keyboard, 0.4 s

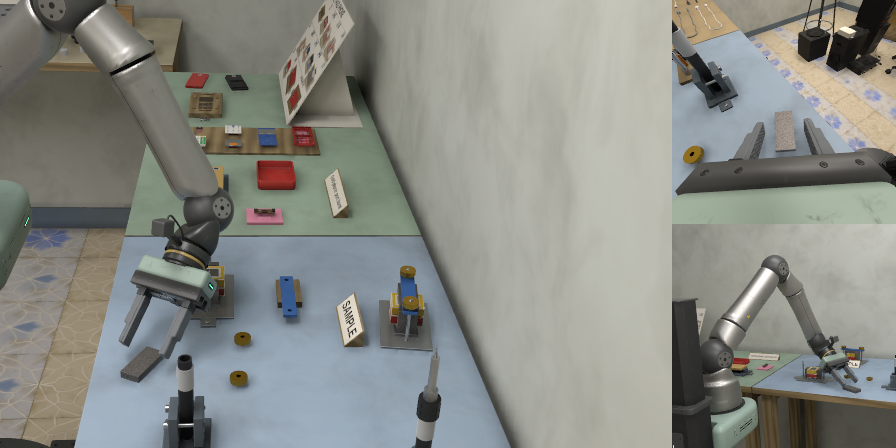R -229 711 975, -30 60 -74, -93 0 38, 56. Base. Camera 746, 3 46 89, 100 -6 0

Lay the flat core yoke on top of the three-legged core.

> a3 f15 s9
